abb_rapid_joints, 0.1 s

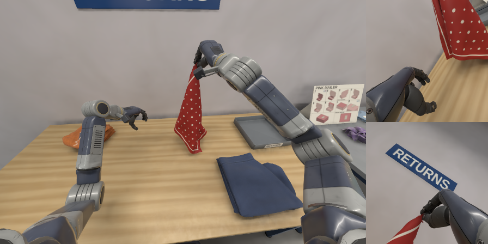R joints 31 87 -56 93 28 -48 46, 655 -58 1331, 78 28 -56, 52 19 83, 0, tips 16 38 125, 23 46 124, 6 47 126, -10 43 56, -22 42 51. L joints 29 50 -22 84 43 -85 -22, 618 231 1032, 18 -10 -98, -86 46 -21, 52, tips 15 -13 125, 24 -80 125, 6 -81 126, -10 -40 66, -21 -39 59. Torso joints 594. Base. Head 0 40. Camera 120 3 1465, 76 0 -65, 0 -100 0
T_ROB_R: MoveAbsJ [31.2,86.9,-56.5,92.6,28.3,-48.1,45.9], vmax, fine, tool0;
T_ROB_R: g_MoveTo 0.0;
T_ROB_R: Set_thumb [15.8,38.4,124.7];
T_ROB_R: Set_index [23.5,46.0,124.3];
T_ROB_R: Set_middle [6.2,47.4,125.6];
T_ROB_R: Set_ring [-10.0,43.4,55.7];
T_ROB_R: Set_little [-21.8,41.9,50.7];
T_ROB_L: MoveAbsJ [29.2,49.9,-22.0,84.0,43.2,-84.6,-21.7], vmax, fine, tool0;
T_ROB_L: g_MoveTo 52.4;
T_ROB_L: Set_thumb [14.9,-13.0,124.5];
T_ROB_L: Set_index [24.1,-80.0,125.5];
T_ROB_L: Set_middle [5.7,-80.9,125.7];
T_ROB_L: Set_ring [-9.9,-40.3,66.0];
T_ROB_L: Set_little [-21.0,-39.1,59.4];
Set_torso [594.0];
Set_base [0.0,0.0,0.0];
Set_head [-0.1,40.1];

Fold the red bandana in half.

T_ROB_R: MoveAbsJ [31.6,86.8,-56.4,92.6,28.5,-47.8,45.7], vmax, fine, tool0;
T_ROB_R: g_MoveTo 0.3;
T_ROB_R: Set_thumb [20.9,80.6,100.6];
T_ROB_R: Set_index [16.6,27.9,114.0];
T_ROB_R: Set_middle [3.3,26.7,111.2];
T_ROB_R: Set_ring [-10.1,43.7,55.6];
T_ROB_R: Set_little [-21.4,41.9,50.7];
T_ROB_L: MoveAbsJ [28.9,50.0,-22.1,84.0,42.9,-84.5,-21.5], vmax, fine, tool0;
T_ROB_L: g_MoveTo 52.6;
T_ROB_L: Set_thumb [15.1,-13.0,124.6];
T_ROB_L: Set_index [24.0,-79.6,125.5];
T_ROB_L: Set_middle [5.5,-80.7,126.2];
T_ROB_L: Set_ring [-10.0,-40.5,66.4];
T_ROB_L: Set_little [-20.5,-39.2,58.7];
Set_base [-4.5,41.2,-0.1];
